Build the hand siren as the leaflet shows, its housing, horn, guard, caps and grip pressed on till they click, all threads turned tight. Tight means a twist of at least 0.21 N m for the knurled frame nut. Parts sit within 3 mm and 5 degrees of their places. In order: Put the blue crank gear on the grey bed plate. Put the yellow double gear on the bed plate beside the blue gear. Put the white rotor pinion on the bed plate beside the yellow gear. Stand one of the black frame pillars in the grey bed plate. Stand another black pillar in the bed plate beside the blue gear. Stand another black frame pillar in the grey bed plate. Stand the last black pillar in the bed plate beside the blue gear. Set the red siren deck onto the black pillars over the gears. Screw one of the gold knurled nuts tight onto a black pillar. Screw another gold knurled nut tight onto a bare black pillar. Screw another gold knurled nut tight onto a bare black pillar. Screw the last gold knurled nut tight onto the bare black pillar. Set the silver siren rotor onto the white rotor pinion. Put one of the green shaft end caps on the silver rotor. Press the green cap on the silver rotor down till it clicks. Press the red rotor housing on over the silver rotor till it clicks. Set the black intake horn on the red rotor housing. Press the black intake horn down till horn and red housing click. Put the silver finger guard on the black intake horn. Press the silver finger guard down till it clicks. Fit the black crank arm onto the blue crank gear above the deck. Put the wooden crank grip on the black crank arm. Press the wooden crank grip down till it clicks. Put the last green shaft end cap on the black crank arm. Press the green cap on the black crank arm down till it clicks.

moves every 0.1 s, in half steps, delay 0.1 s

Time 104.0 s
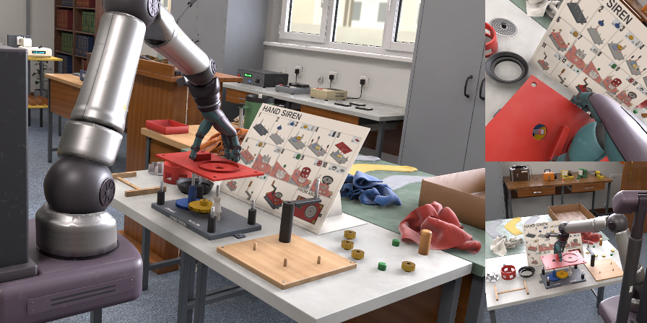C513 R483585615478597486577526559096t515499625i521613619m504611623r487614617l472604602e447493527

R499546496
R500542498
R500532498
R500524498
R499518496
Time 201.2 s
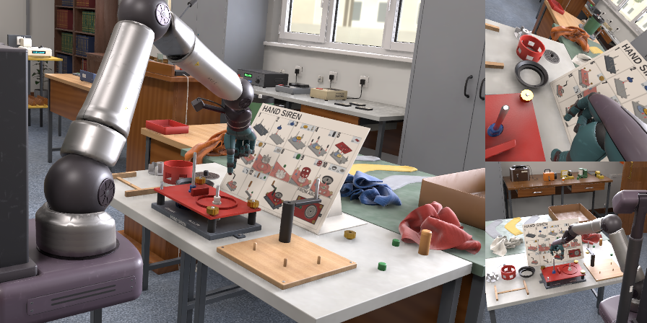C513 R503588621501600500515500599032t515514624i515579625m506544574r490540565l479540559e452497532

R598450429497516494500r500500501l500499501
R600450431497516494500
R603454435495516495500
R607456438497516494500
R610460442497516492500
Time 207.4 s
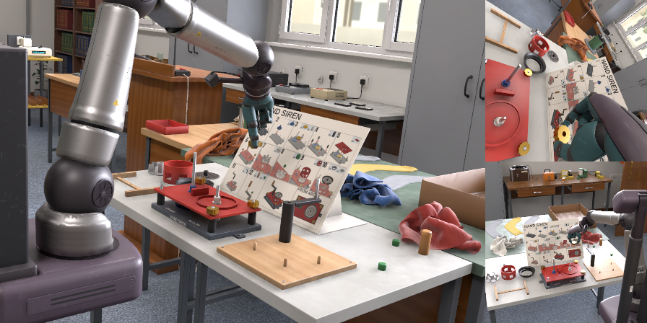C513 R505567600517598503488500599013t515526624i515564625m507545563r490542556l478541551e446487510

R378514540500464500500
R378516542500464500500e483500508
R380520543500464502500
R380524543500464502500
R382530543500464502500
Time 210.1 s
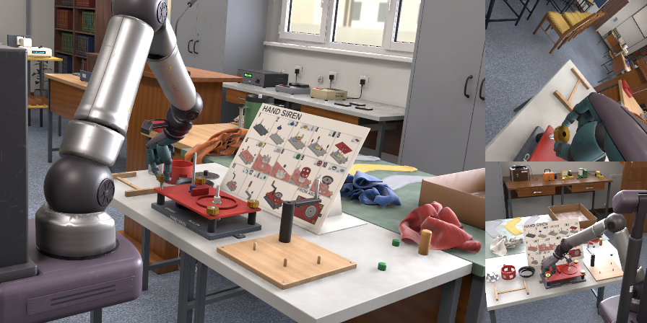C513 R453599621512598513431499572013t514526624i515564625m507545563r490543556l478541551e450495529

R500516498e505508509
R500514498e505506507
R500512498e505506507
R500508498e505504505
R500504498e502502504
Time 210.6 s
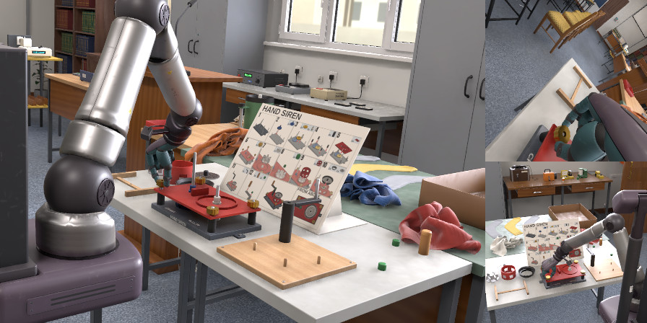C513 R453603621512598512431499572013t514526624i515563625m507545563r490543556l478541551e451496530

Re500500502
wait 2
R499498496t501509498i501492498
R499496496t501500500i500499500
R491496495t500498500i500502500
R484498488t500496500i500504500
R483500464t500495500i500507500m500500502r500499502l500499501
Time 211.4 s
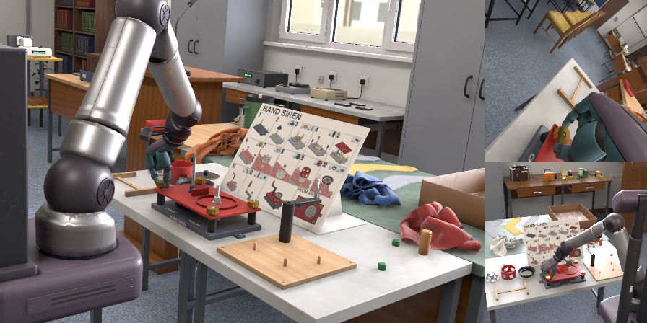C513 R452603620512598512431499573017t514523624i515566626m507545563r490543556l478541551e451495530

R495500444t501496500m500500504r500498504l501497503
R532500452t501500500m500500506r500499503l501498505
R564500482m500500506r500499507l500499503
R570500527m500500505l500500502
R556500563500502498500m500499505r500499505l500500502
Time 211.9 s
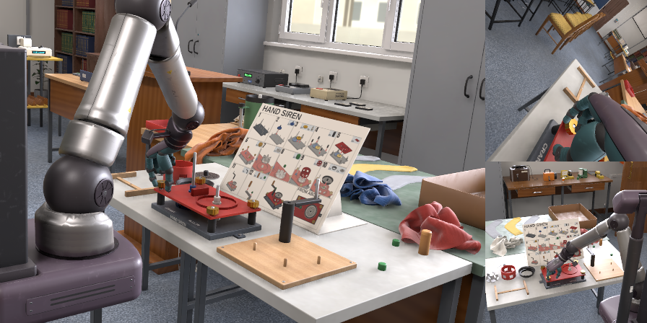C513 R456602614510599512430498571024t515522624i519577626m507545571r490541564l478539556e453494526

R527500585i496494499
R486500580i496484498l501500502
R429496547
R409494512i500499500l500500502
R419496466i500501500
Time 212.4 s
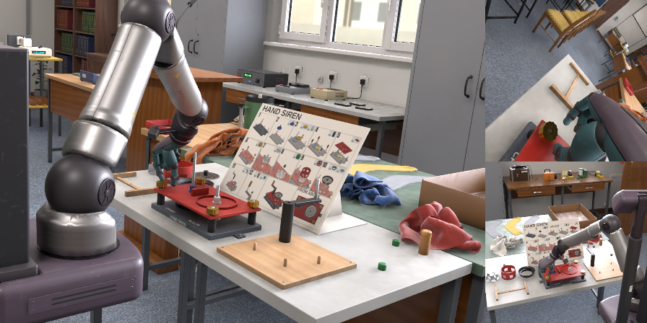C513 R452603627513598512431500573022t512519624i515570625m507544574r490540566l479539558e451498534

R445498434
R481500414t513507501i500501500e491470449
R519502413t523510502
R566508447t518512500
R593504486t503503500
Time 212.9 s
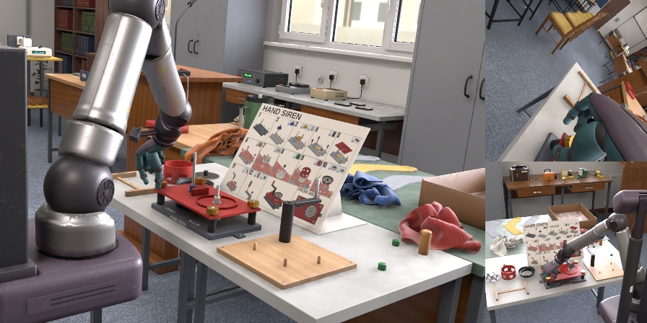C513 R451603614513598513431500572019t518523624i515572625m507544574r490540566l478539559e451493525

R580502528t497499500
R556498561
R525496586i496494499
R486498580i496484499
R429496547i499494500
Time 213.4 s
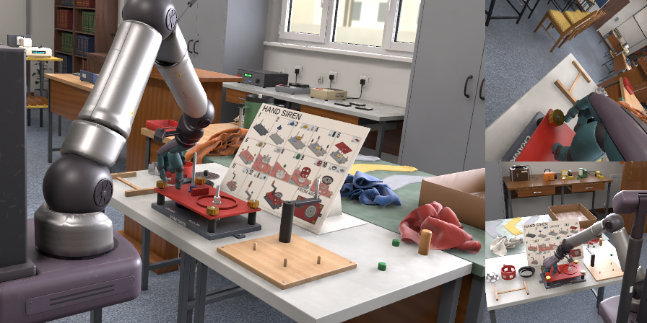C513 R459603625512599512431500572020t516522624i515572625m507544574r490540566l478539559e455499533

R409494512i500499500
R419496466i500501500e463478476
R445498434i500501500
R481500414t513507501
R519502411t523511502
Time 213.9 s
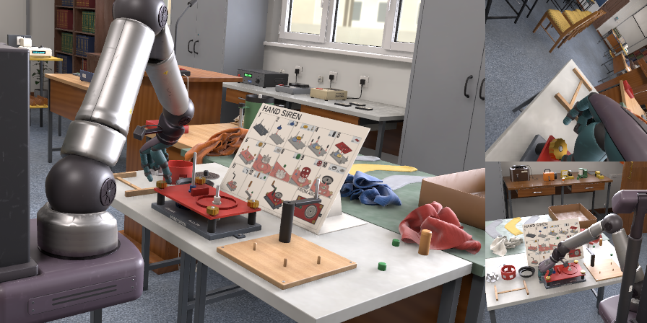C513 R447602620513598512431500572029t506513624i515571625m507544574r490540566l478539559e449495529

R566504447t516512500
R591502484t502503500
R578502530t497499500
R558500561t495498500
R527500583
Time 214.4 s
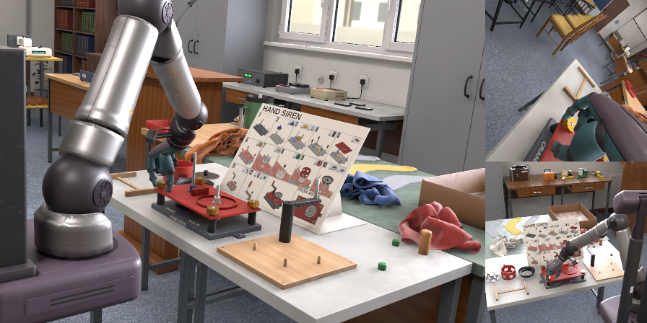C513 R457603617511599513430499571026t516523624i518585626m507544574r490540566l478539559e455496529

R484498579i497484499
R427494547i500494499
R407492512i500499500e454492506
R419496466i500501500
R445498434
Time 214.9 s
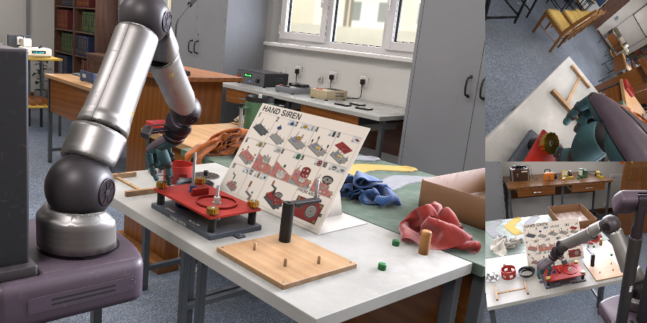C513 R450603627513598513431500573026t503516624i515571625m507544574r490540566l478539559e450497533

R483500413t514507501i500501500
R521504411t524508502
R567512443t521507501
R593504484t504501500
R580500528t497499500
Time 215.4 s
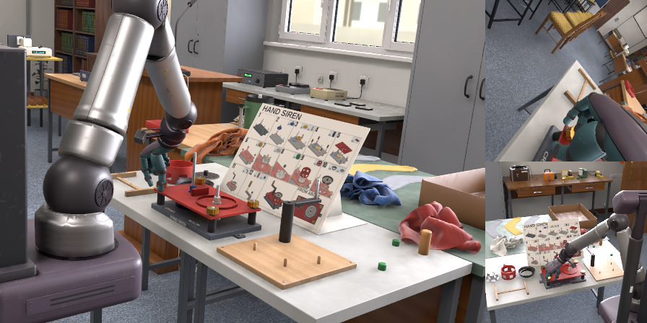C513 R454603613512599512431499572019t520524624i516573626m507544574r490540566l478539559e453494525

R558498563t495498500
R525496586i496493499
R486498580t498499500i495484499e478524551
R427496545i499494499e461508529
R407494512i500499500
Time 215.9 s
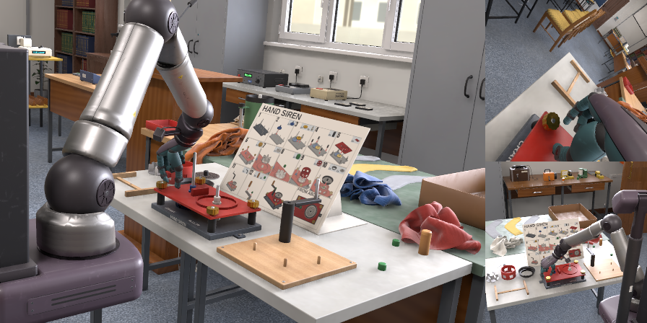C513 R456603627512599512431500573020t515522624i515570625m507544574r490540566l478539559e453499535

R419496466i500501500
R447498434i500502500
R483500413t514508501i500501500
R519502413t523510502
R566510445t521511500
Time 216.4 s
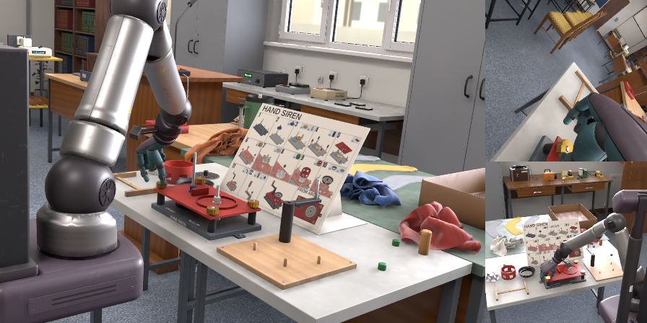C513 R447603616513598513431500572022t514521625i515572625m507544574r490540566l478539559e450494526

R591504486t503502500
R580502528t497499500
R556498557
R517500554t497498500i496493499e493516537
R471500524i496484499e474500515
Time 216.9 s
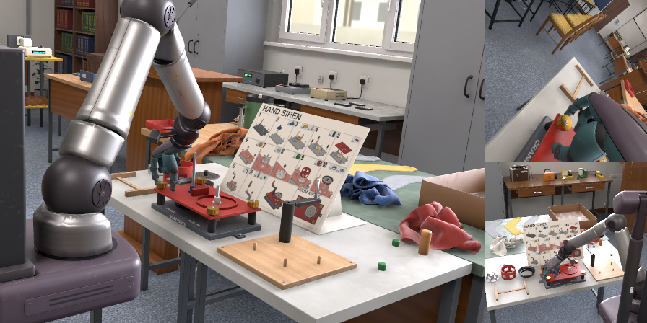C513 R460603620512599512431500572022t516522624i515576626m507544574r490540566l478539559e455497530

R445496497i500494499e469490498
R463494493i500499500e483494494
Ri501501500e496498499
hold
Ri500501500
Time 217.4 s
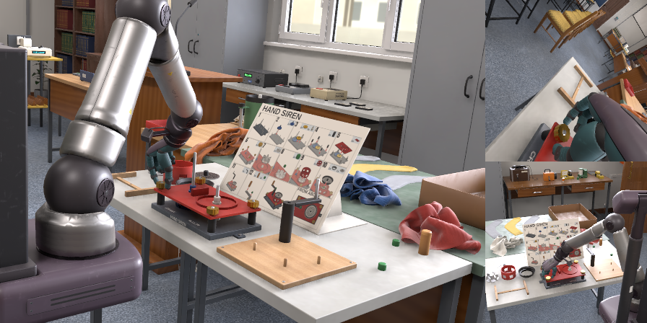C513 R454603620512598512431500573021t515521624i515571625m507544574r490540566l478539559e452496530

hold
hold
R487498496
R477498491
R478498467
R493500444
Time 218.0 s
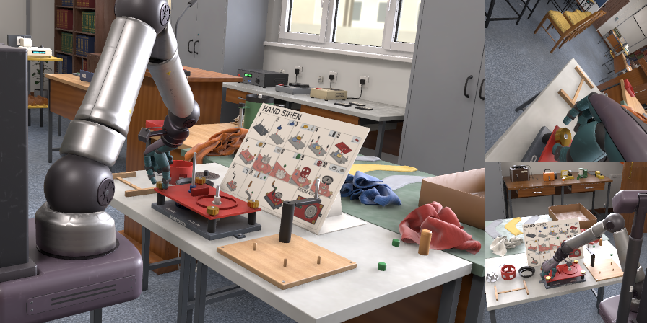C513 R451603619512598512431500573021t515521624i515572625m507544574r490540566l478539559e451495529

R532500452
R564500482
R570500529
R556500563
R527500587i497496500
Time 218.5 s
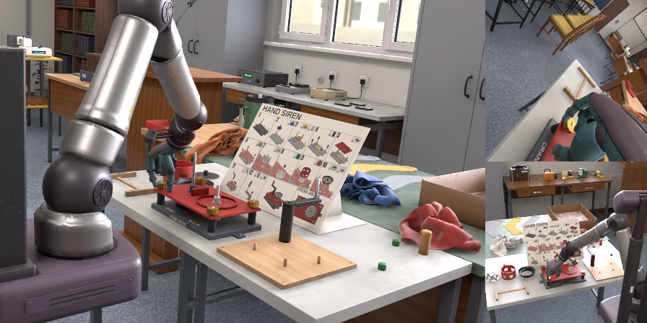C513 R457603617511599512429499571027t515521624i519583626m507544574r490540566l478539559e454496529

R488500584i496486499
R429496547i499494499
R406494510i499499500e454492506
R419496464i500501500e461478477
R445498434t503503500e477472459
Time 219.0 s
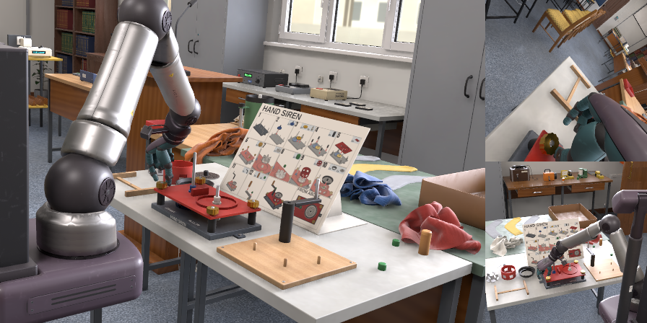C513 R450603627513598513431500573028t503515623i515571625m507544574r490540566l478539559e450497534

R483500415t514508501
R521506413t524510502
R568512445t521508501
R593504484t503502500
R578500528t496498500
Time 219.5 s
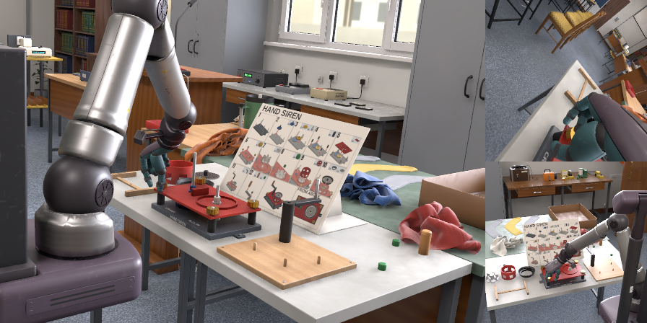C513 R454603613512599512431499572019t521524624i516573625m507544574r490540566l478539559e452494526

R556498561
R525496586t497498500
R486498580i495486499
R429494547
R407492512i500499500
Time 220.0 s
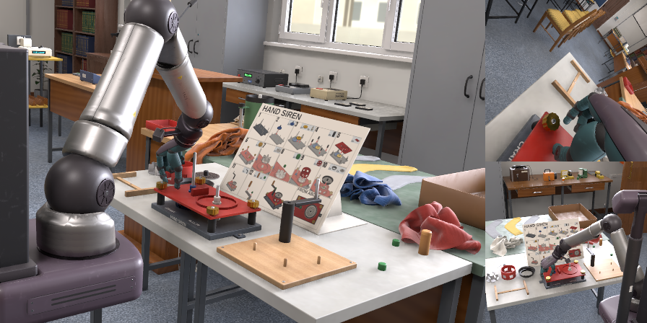C513 R456603627512599512431500573020t515522624i515571625m507544574r490540566l478539559e453499535

R419494466i500501500e463476476
R445498434t503503500
R481500414t513508501
R521506413t522509502
R568512445t520508501
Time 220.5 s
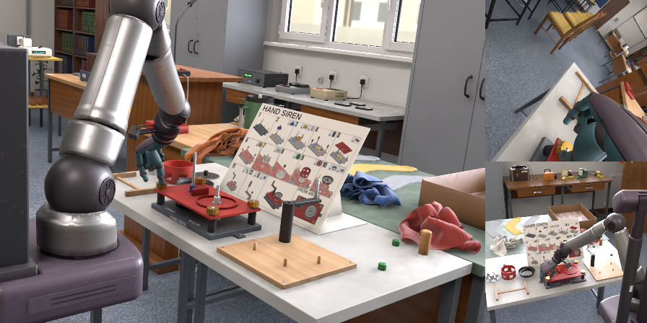C513 R447603616513598513431500572021t514521625i515572625m507544574r490540566l478539559e450494527

R591504484t504502500
R580500528t497499500
R556498557t495498500
R518496564t497498500i497492499
R475498541i497484499
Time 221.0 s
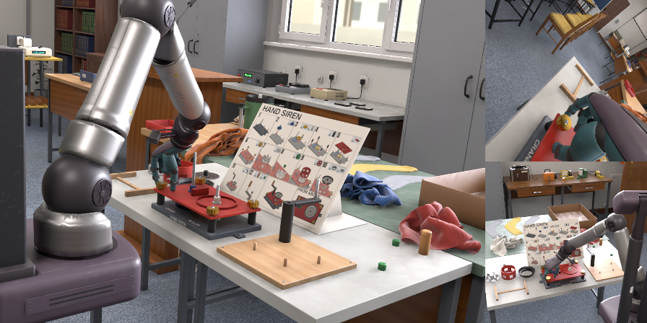C513 R460604621512599512431500572022t516523624i515576626m507544574r490540566l478539559e455497531

R446496507i500494500
R460496485i500499500
R483498480i500501500
hold
Ri500501500
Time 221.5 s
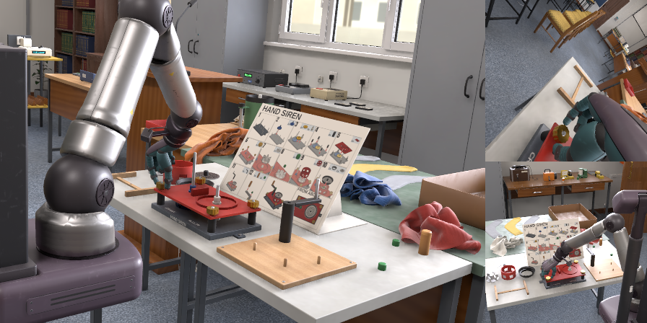C513 R453603620512598512431500573020t515522625i515571625m507544574r490540566l478539559e453496530

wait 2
R500500498t500505500i500495500
R500502498500502500500
R500502498500516500500t500505500i500495500e482496500
R500500498500532500500t499505500i500495500
R498498498500544500500t499500500i500495500
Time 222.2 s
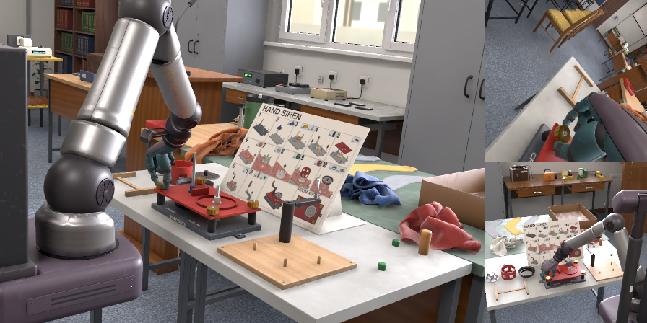C513 R453604620513599512435500576014t515526625i515567626m507544574r490540566l478539559e450495530

R498498498500548500500t500502499i500498499
R500498498500550500500t503522493i503480493m500500499r500500499l501501499
R502498498500550498500t506541482i507463481m500500497r500500497l501501497
R500498498500550498500t509551470i511453469
R500498498500548498500t509549471m500500497r500500497l500500497
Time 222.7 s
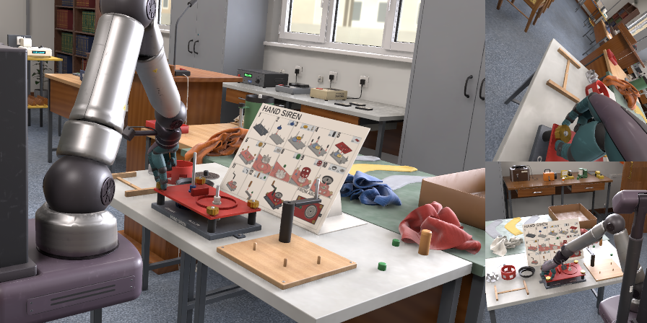C513 R453604620516599506466500594010t514529624i516564625m507544572r490540564l479540557e441493529

R500498500500548500500t509549471i511452469m500500497r500500497l500500498
R500498500500548500500i511451469m500500497r500500497l500500498
R500498502502550498500t509547472i511451468m500500497r500500497l500501498
R500498502500550498500
R502496502500550498500t511547472m500500497r500501497l500501498
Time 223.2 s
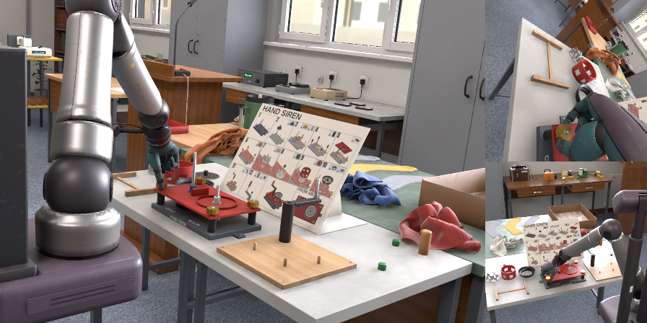C513 R453604620517599500502500600009t511531623i516566624m507544568r490540560l479540554e420495531

R504496501500550498500
R504496501500550498500t515547472i510451470m500500497l500501498e361568518
R504494499500550498500r499501499
R504494499500540498500
R504494499500530498500m500501499r500501499
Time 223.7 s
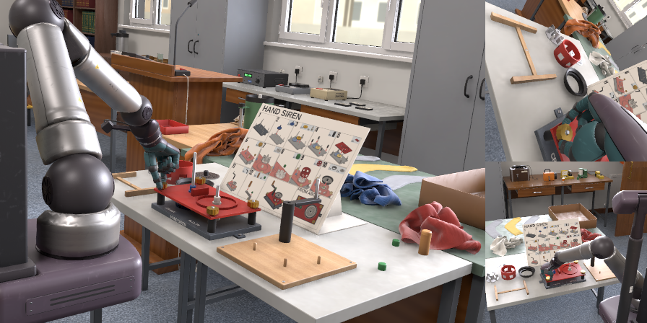C513 R453604620516599494537500593008t509531623i517566624m507544564r490541557l478542551e394508534

R506494499500522500500t518547471r500501499
R506494497500520500500
R506494497500518500500
R506496497500518498500
R504494498498518498500
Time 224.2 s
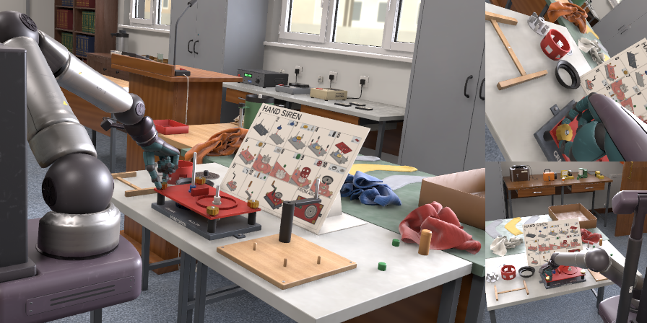C513 R453604621515599492550499586009t508531623i517565624m507545563r490542556l478542551e387514535

R500498498500498500500t520548470i510452470r500501499
hold
hold
R502498498
hold
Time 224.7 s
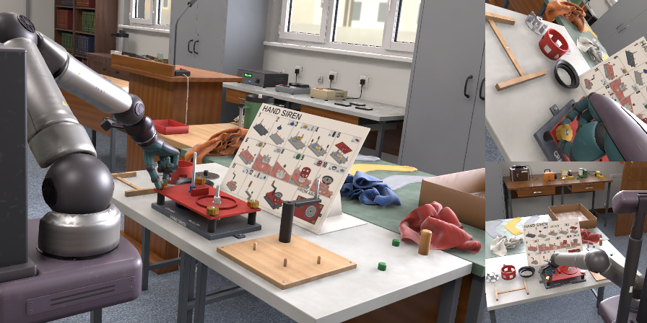C513 R453604621515599493550499587009t509531623i516566624m507545563r490543556l478542551e388513535

Rt517539481i506461481
Rt506514496i501486496
R502496498t500499500i500501500
Rt500498500i500504500
Rt501496499i500506500
R499498496t504484500i499515501m500499505r500498504l501498502
R500496498t505485501i498514501m500498507l501497503
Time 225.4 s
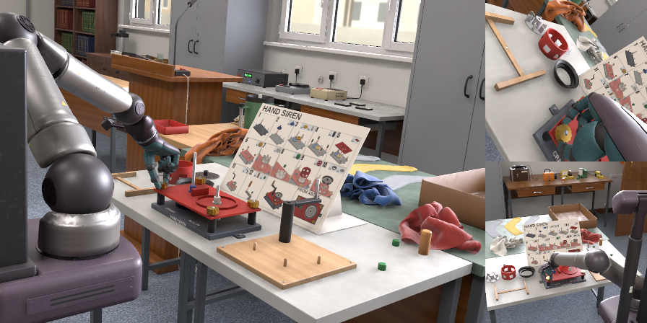C513 R453604621515599492551499586016t509526623i517571625m507545563r490543556l478542551e387513535

R500486498t505491501i499507500m499498508r500498507l500498505
R500472498i499498500m499500506
R500460498t502501500r500500504l500500502
R499456496t501501500m500501502r500500502l501500502
R500468498r500500502
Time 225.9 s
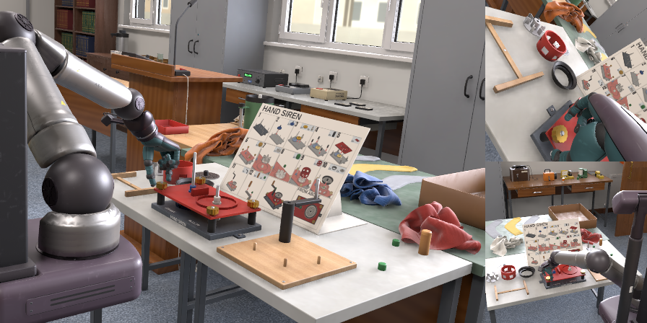C513 R453599621515599492551499586031t515514624i515579625m506543573r490541564l478539556e387512533

Rm500500501r500500502l500500502
Rl500500502
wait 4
R502500498
hold
hold
R502498500 B502503500
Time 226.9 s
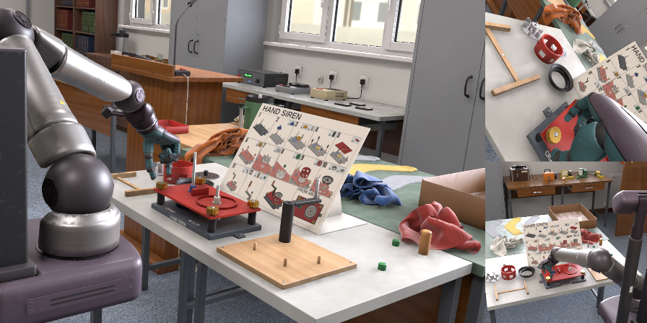C513 R453597621515599492551499586031t515515624i515578626m506544574r490541566l479539559e387511532

B506513500
B513527500
R498502502 B520541500
B524550500
B526554500
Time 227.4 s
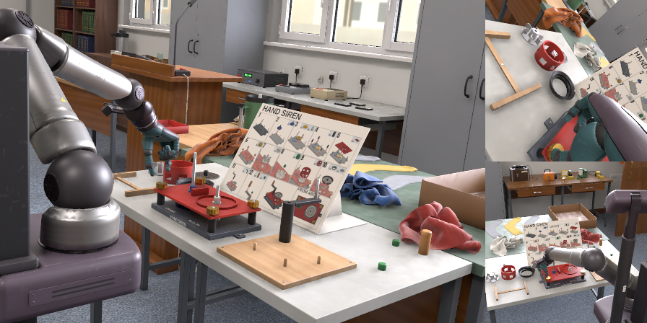C513 R450596634515599492551499586031t515515624i515578626m506544574r490541566l479539559e384511548

B525553500
B523547500
B518537499
B512524500
B505510500
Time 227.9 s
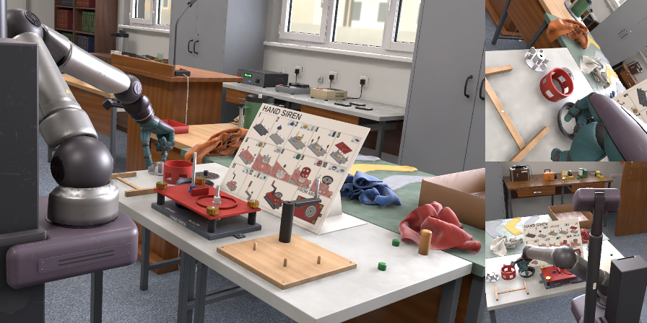C513 R445597660515599492551500586031t515515624i515578626m506544574r490541566l479539559e379511572

hold
hold
hold
hold
hold
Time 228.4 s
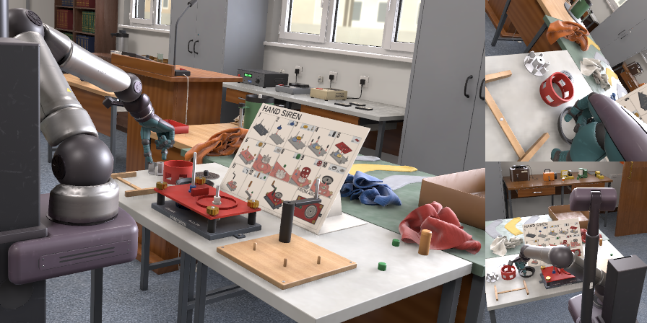C513 R444596661515599492551499586031t515515624i515578626m506544574r490541566l479539559e379511573

hold
hold
R499492510i500501500
R499486526
R496490551500494502500
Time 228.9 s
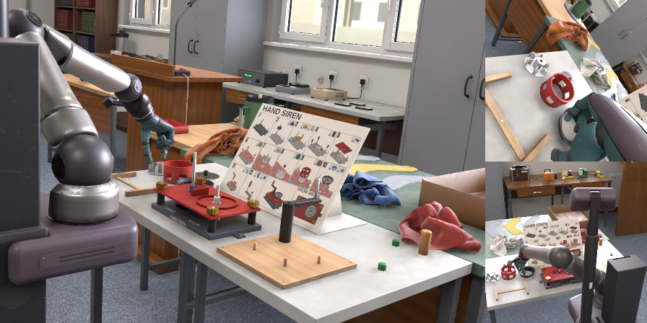C513 R444596663515599492551499586031t515515624i515579625m506544574r490541566l479539559e379512574

R497502569499484504500
R496512583499474506500
R497514589499464508500
R495514589501460510500
R495512589501458510500e586508558
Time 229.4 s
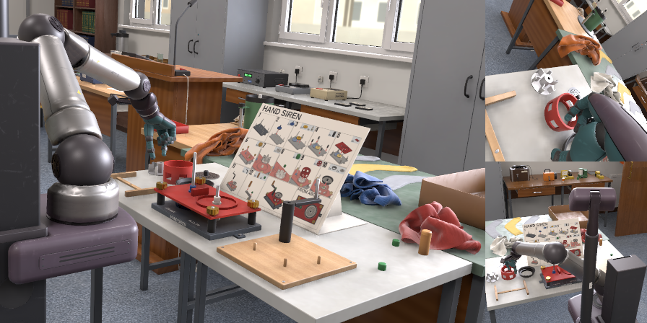C513 R443598681512599493533503594031t515515624i515579625m506544574r490541566l479539559e391513585

R495512589503458510500e584518558
R495514589503458512500
R495516589503458512500
R495518587503458512500
R494520583503458512500
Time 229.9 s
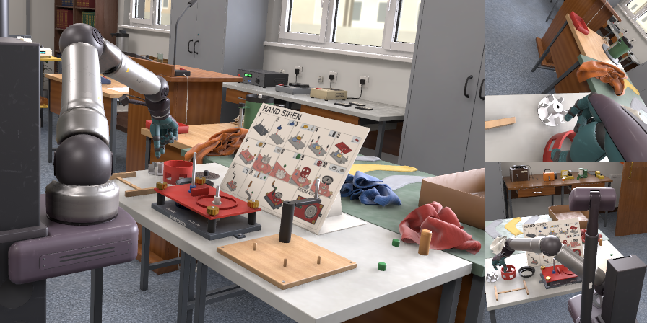C513 R442601701506600497502503600031t515515624i515579625m506544574r490541566l479539559e410519597

R496522577505462511500
R498520561505468509500
R497520543505476507500
R497512523
R497506508502494502500
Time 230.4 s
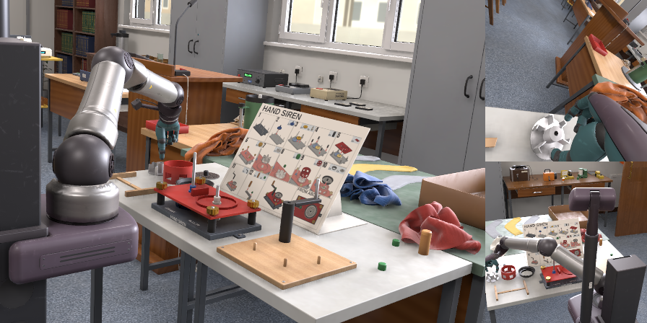C513 R441606714500600500480500598031t515515624i515579625m506544574r490541566l479539559e423530606

hold
hold
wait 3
R499496496
hold
hold
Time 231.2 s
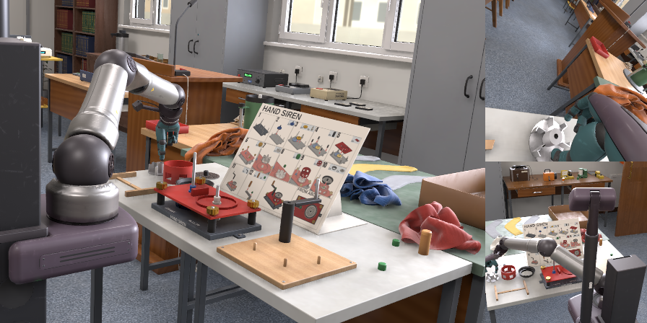C513 R441606714500600500479500598031t515515624i515579625m506544574r490541566l479539559e423531606

hold
R499510496t500505500i500495500
R499522496500498500500
R499532496t500505500i500495500
R500530498t500504500i500495500
R500524498t500503500i500494500
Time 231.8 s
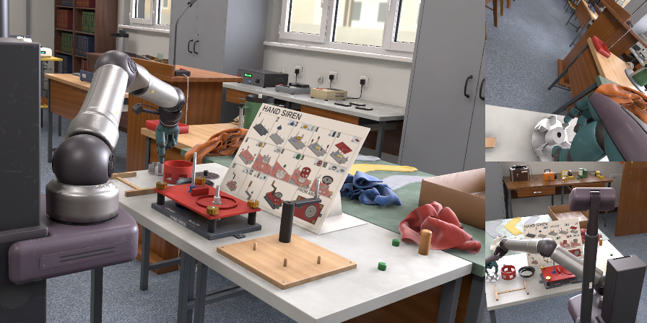C513 R441610714500600500478500598024t515520624i515574626m506543574r490541566l479539559e424532607

R500516498t500503500i500494500
R500508498t500504500i500494500
Rt500504500i500494500
Rt500504500i500494500
Rt500504500i500494500
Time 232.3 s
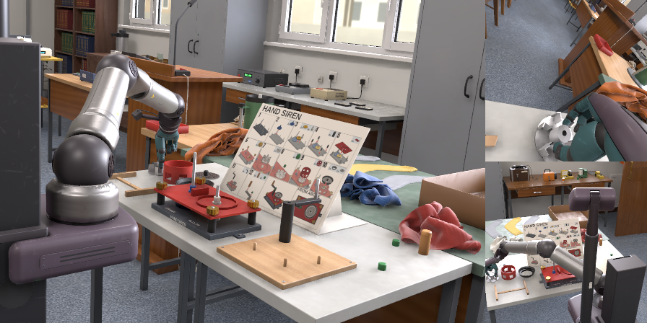C513 R441613714500600500478500598014t515525624i515566626m506543574r490541566l479539559e424533608

Rt500504500i500498499
R499498496t500505499i501493498
Rt501511497i502488496m500500497r500500497l500501498
R499494496t501515495i502483494l501500497
R499476496i502484495m500500497r500500497l501501497e492498499
R499454496t501516496i503484495m500500497r500500497l501501498
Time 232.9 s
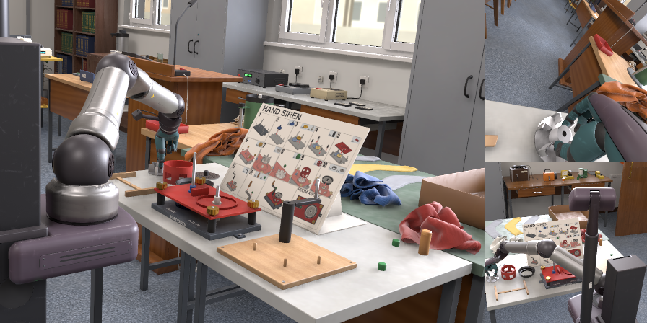C513 R441613714500600500478500598011t515527624i515563625m506544572r490541563l479539557e424533608

R501426494m500500497r500500497l500500498
R503406490m500500497r500500497l500500498
R510386481
R514378468m500500497r500501497l500501498
R520378451
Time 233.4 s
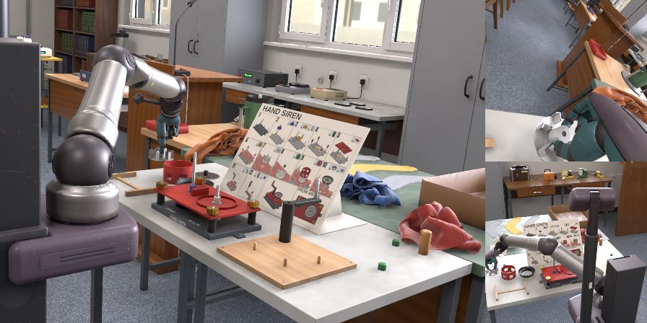C513 R442596712500600500478500598011t515527624i516563625m506544568r490541559l479540554e423524603

R526384438500502500500e493428448
R534396421m500500497r499501498l500501498e492424440
R539408410
R546426397498502500500
R550442389498504500500t502516496m500501499r500501499
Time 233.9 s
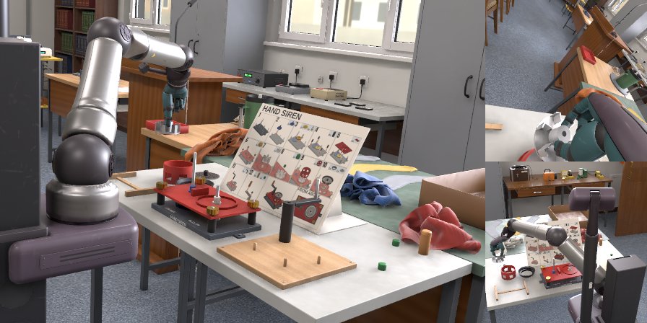C513 R448573697500600500479500598011t515527624i516563625m506544564r490542556l478542551e422507588

R554458382
R553468378500504500500
R553474378e506448417
R553480376500502500500e504454419
R553484376498502500500
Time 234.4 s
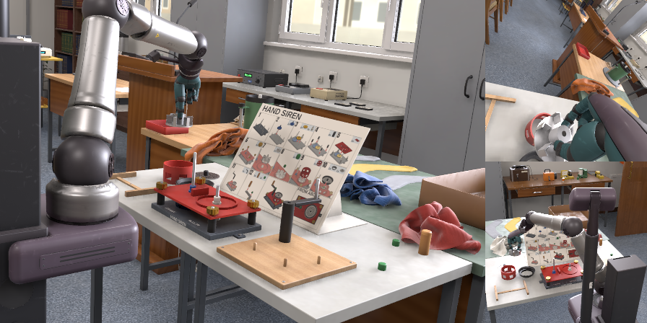C513 R460565672500600501482499598012t516527624i516563626m506545563r490543556l478542551e424493569

R553488376498504500500
R555492376
R555496376
R553500374500502500500
R551504375
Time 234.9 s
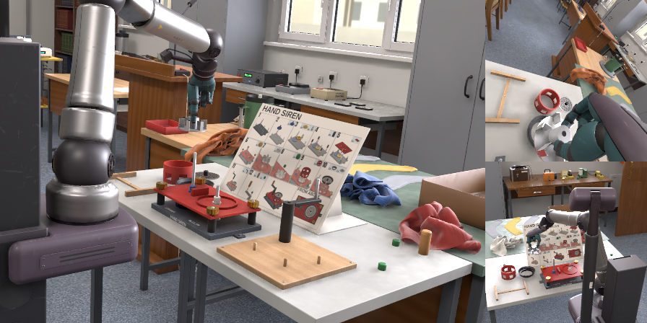C513 R472563645500600500484500599012t516527624i516563626m506545563r490543556l478542551e427486551

R549510375
R549516375
R549520375
R547524377
R545532381
